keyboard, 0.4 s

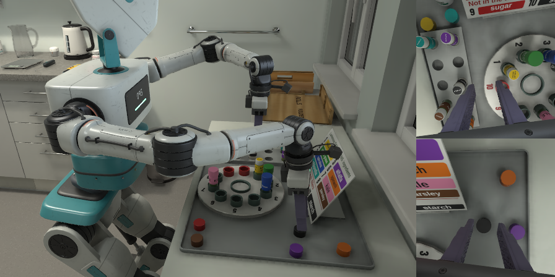R 242 583 695, 15 99 -4, -31 1 -95, 46. L 162 512 1024, 0 100 -1, -14 -1 -99, 41. Base. Camera 642, -1 44 90, 100 1 0

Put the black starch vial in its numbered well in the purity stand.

L> a2 f15 w58
